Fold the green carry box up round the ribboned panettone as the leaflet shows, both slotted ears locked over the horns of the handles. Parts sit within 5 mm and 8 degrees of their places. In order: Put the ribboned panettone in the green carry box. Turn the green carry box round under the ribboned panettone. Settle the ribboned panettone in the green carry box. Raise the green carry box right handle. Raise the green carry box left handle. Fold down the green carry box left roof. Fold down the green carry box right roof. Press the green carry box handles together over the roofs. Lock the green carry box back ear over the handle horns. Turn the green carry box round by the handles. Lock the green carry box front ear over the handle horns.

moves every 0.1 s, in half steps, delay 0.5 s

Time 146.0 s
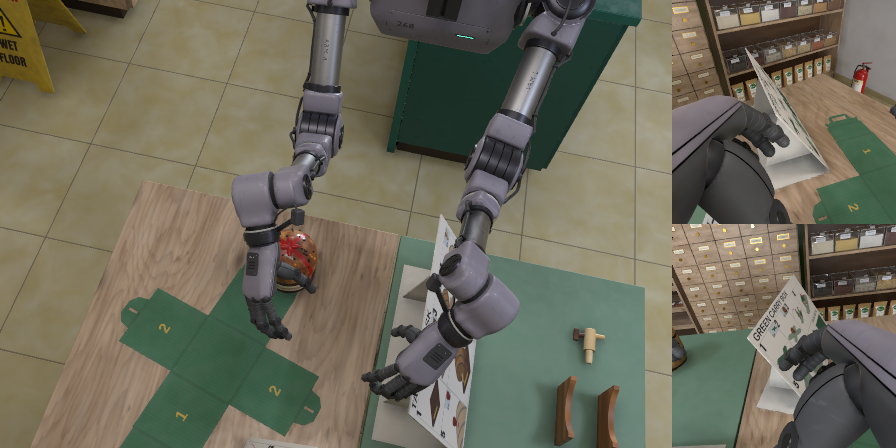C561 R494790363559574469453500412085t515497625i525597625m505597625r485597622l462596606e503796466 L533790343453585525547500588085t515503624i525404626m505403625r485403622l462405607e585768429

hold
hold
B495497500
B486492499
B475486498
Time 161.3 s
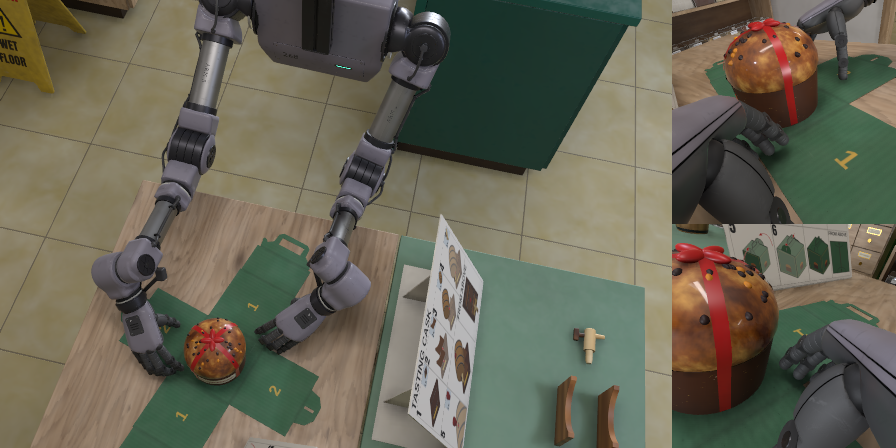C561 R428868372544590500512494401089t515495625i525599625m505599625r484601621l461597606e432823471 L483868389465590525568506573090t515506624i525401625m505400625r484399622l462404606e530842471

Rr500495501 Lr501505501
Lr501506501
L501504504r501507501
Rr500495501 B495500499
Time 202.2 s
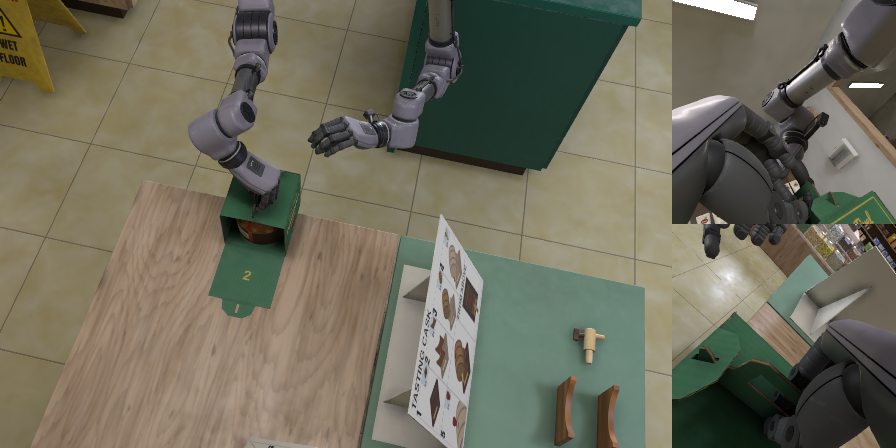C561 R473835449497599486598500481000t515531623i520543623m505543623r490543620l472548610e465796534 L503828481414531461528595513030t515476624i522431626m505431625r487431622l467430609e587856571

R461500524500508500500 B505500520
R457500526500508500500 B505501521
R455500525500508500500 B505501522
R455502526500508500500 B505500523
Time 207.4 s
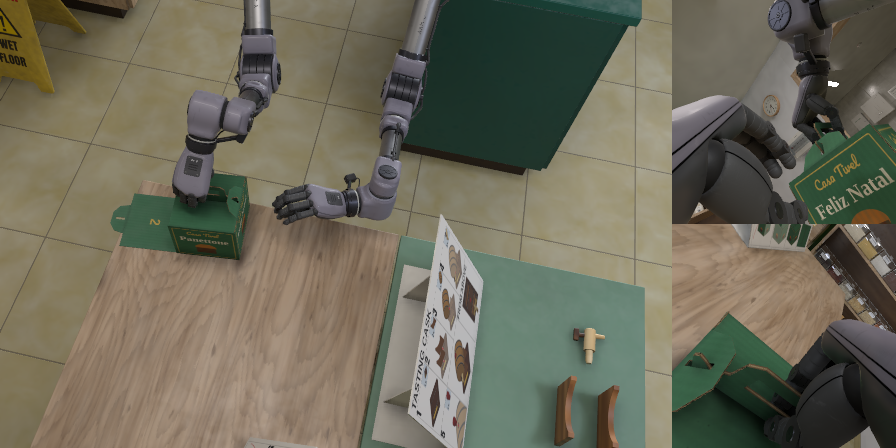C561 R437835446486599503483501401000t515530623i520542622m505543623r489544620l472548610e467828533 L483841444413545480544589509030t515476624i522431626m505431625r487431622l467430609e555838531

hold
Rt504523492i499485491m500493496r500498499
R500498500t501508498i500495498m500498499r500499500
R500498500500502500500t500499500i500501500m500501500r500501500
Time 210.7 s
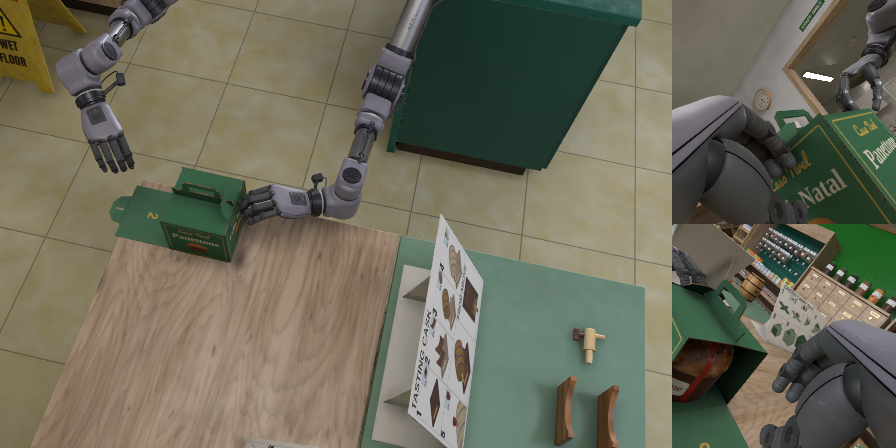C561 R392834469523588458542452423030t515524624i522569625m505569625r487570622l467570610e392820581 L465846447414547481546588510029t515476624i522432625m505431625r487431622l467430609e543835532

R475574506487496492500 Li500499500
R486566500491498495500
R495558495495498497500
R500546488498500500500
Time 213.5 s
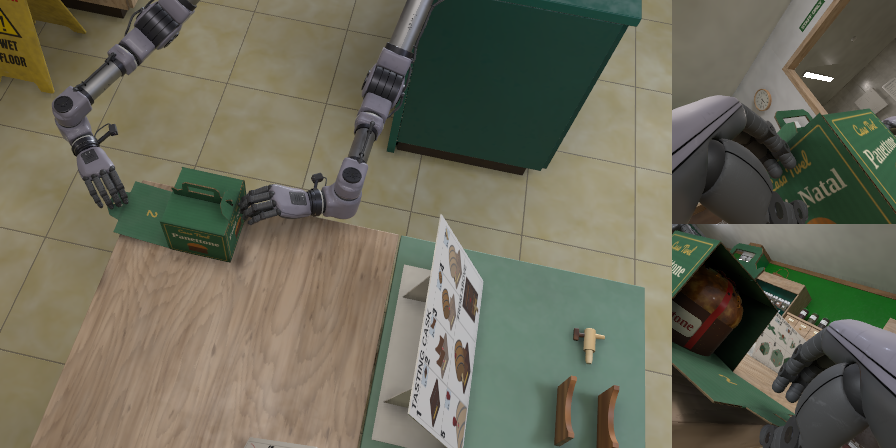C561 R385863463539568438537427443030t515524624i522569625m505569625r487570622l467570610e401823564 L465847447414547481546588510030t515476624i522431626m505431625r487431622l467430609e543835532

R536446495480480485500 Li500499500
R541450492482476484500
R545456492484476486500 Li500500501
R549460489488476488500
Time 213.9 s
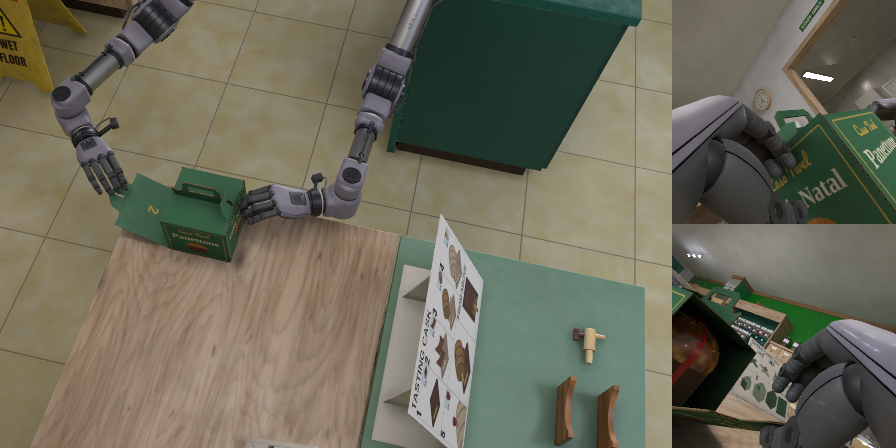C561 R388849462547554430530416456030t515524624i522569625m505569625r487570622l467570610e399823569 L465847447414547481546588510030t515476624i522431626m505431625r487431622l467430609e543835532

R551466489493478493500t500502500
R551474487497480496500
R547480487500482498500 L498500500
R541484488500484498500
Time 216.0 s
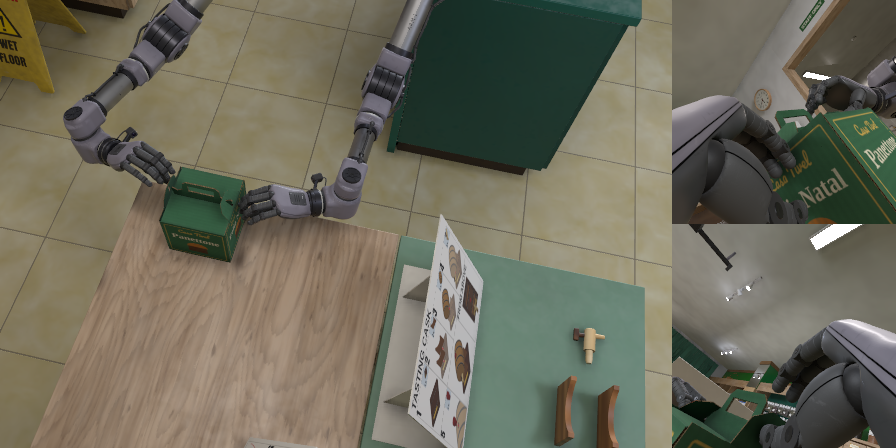C561 R419827456580531449526405483030t515524624i522569625m505569625r487570622l467570610e408822552 L464846447414547481546588510030t515476624i522431625m505431625r487431622l467430609e543835532

R510504497t501501500
R500500500 L500500500i500497501
Rt502501500
R500502500
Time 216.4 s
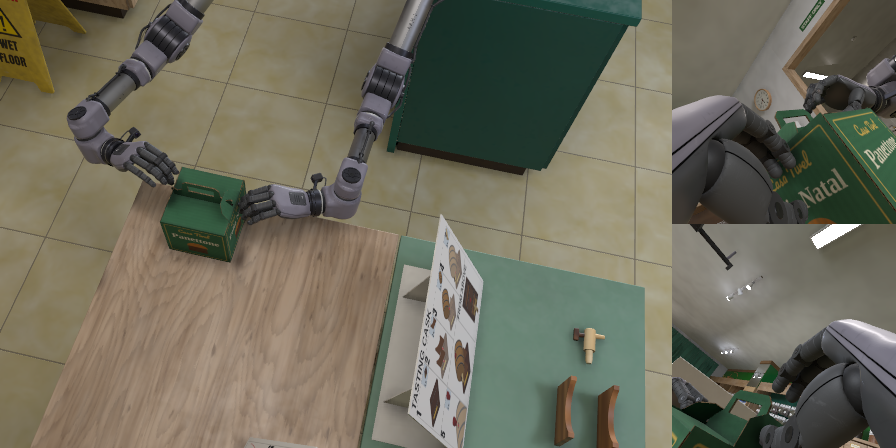C561 R421827456580531449526405483031t515523624i522569625m505569625r487570622l467570610e409823553 L464846447414547481546588510030t515476624i522431625m505431625r487431622l467430609e543835532

Rt501500500
hold
hold
R506502499 Li500497501
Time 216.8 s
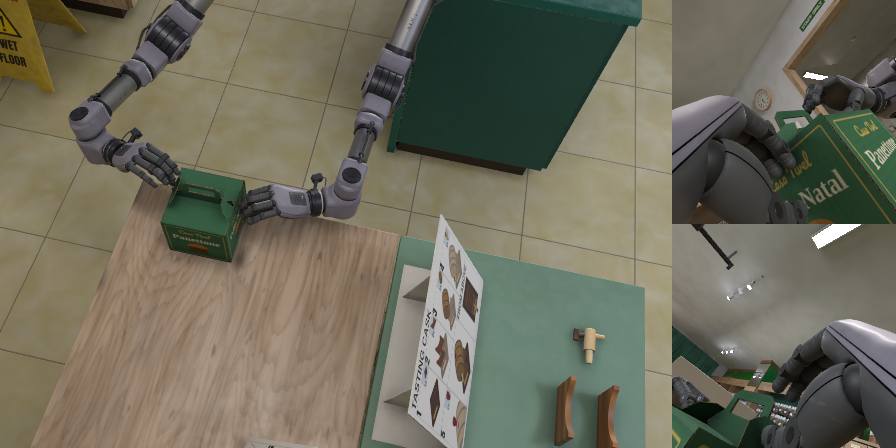C561 R422827456580531449526405483030t514524624i522569625m505569625r487570622l467570610e409823553 L465846447414547481546588510030t515476624i522431625m505431625r487431622l467430609e543835532

R510504499
R512506498t501499501 Li500496501
R514506496t501498501
Rt502498501
Li500495500
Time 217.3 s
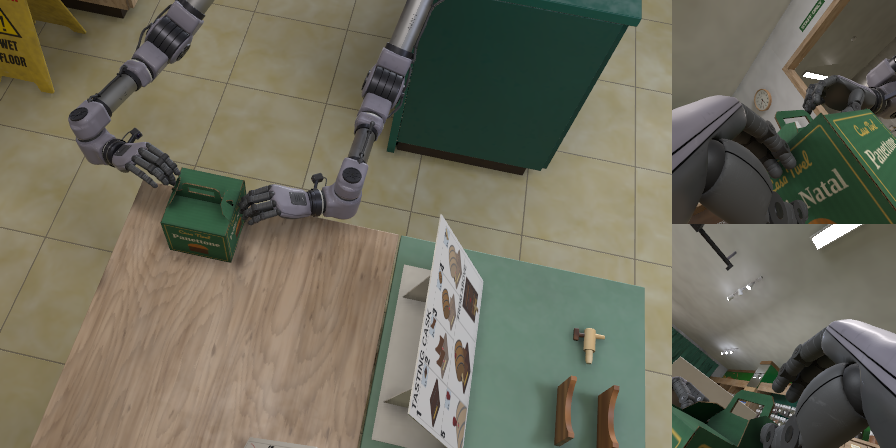C561 R422827456580531449526405483029t515525624i522569625m505569625r487570622l467570610e409823553 L465846447414547481546588510030t515476624i522431625m505431625r487431622l467430609e543835532

R508502499t502497501
hold
Li500494501
R504504499t503495500i500501500m500502500r500501500l500502500 L502500500t500503500i501491501m500497500r500497500l500498500
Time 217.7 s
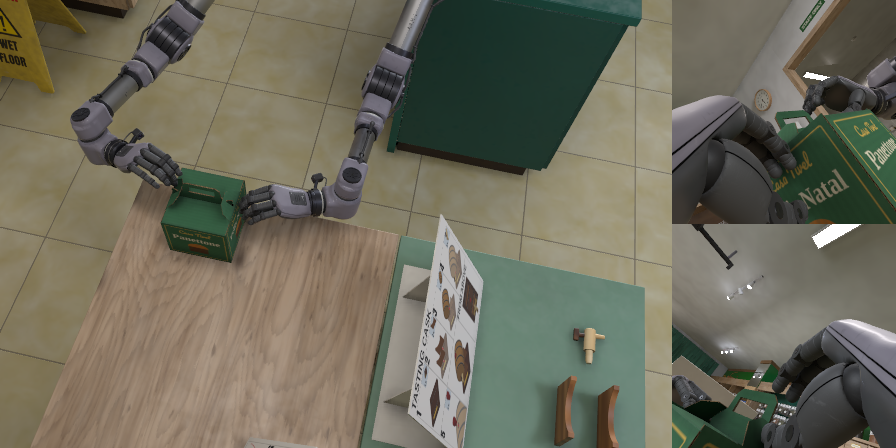C561 R423828456580531448526405483028t514526624i522569625m505569625r487570622l467570610e410824553 L465846447414547481546588510029t515476624i522432626m505431625r487431622l467430609e543835532

R488502504t503491500i500505500m500505500r500505500l499505500 L518500497t500506500i501487501m500494500r499494500l499494500
R469498510t503486500i501508500m500508500r499508500l498508500 L536494495t500509500i502483500m500491500r499491500l498491500
R450484519t501486500i501508500m500508500r499508500l498508500 L550480497i501492500m500493500r499493500
R441466526t498495500 L555462502i500501500
R436452535t498501500 L560448508t500502500
R435444539i500501500 L564438511i500504500
R431440542 L568432511
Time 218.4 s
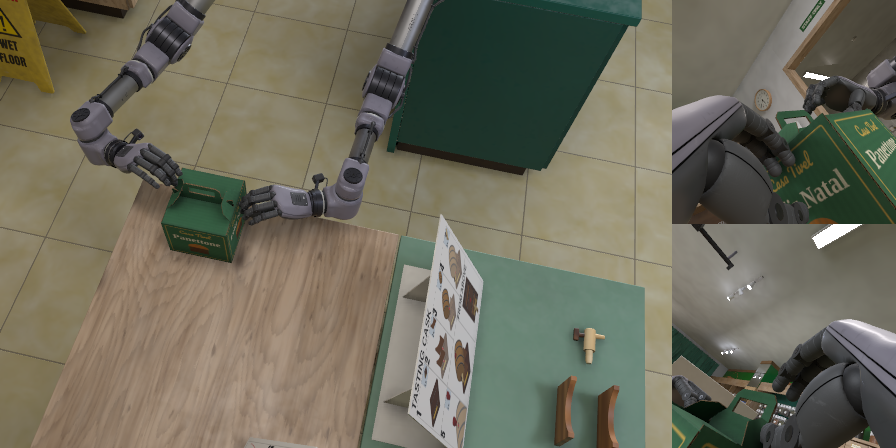C561 R422828456580531449526405483033t516523624i523571625m505571625r487571622l467572610e409823553 L466846447414547481546588510037t515478624i523424626m505428625r487428622l467427609e544835531

R437444539 L562436509
R461464524 L537458507
hold
R500500500
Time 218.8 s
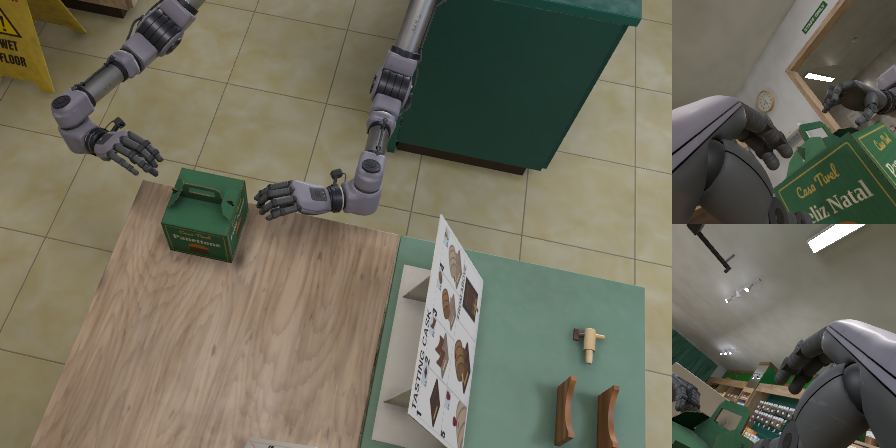C561 R411822461580531448526405483052t516512624i523579625m505579625r486579622l465580610e403819556 L478839447414547480546588510050t515485624i524419626m505421625r486421622l465421609e549839534

hold
hold
hold
hold
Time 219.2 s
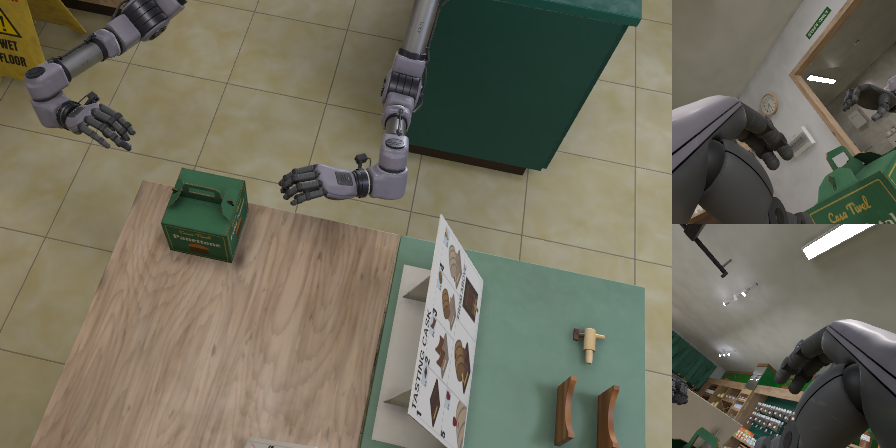C561 R398811469580531448526405483050t515514624i523579625m505579625r486579622l465580610e396813561 L490826449414547480546588510050t515486624i523421625m505421625r486421622l465420609e556842536

hold
hold
hold
hold
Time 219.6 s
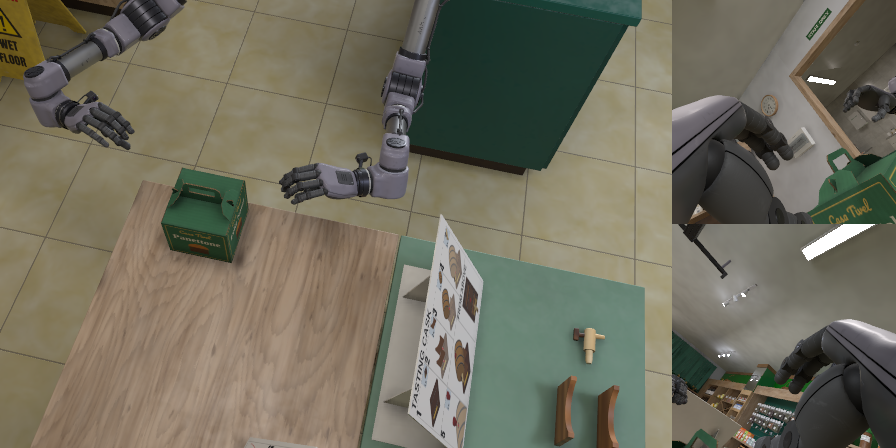C561 R398811469580531449526405483050t515514624i523579625m505579625r486579622l465580610e396813561 L490826449414547481546588510050t515486624i523421625m505421625r486421622l465420609e556842536

hold
hold
hold
hold
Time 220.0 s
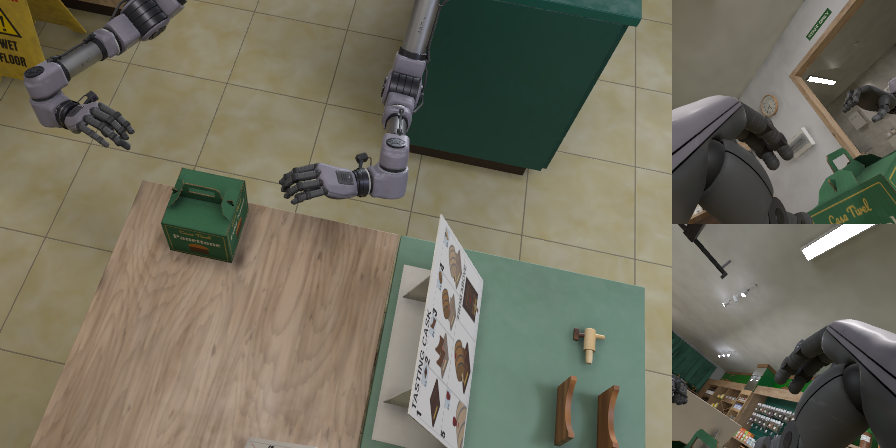C561 R398811469580531449526405483050t515514624i523579625m505579625r486579622l465580610e396813561 L490826449414547481546588510050t515486624i523421625m505421625r486421622l465420609e556842536

done
